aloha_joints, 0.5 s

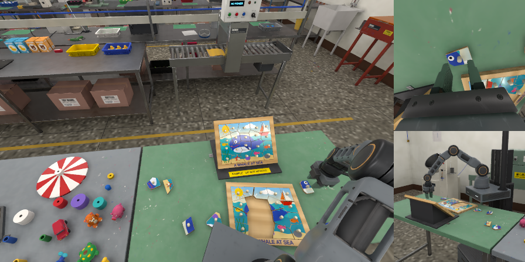R joints 21 49 92 0 40 49, 528 -179 69, 0 0 -100, -94 -34 0, 34. Torso joints 548. Base. Camera 14 196 776, 63 26 -74, 38 -92 0
[0.364, 0.848, 1.599, -0.001, 0.699, 0.864, 0.36, 0.548, 0.000, 0.000, 0.000]

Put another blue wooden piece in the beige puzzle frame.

[0.366, 0.863, 1.585, -0.001, 0.698, 0.913, 0.36, 0.548, 0.000, 0.000, 0.000]
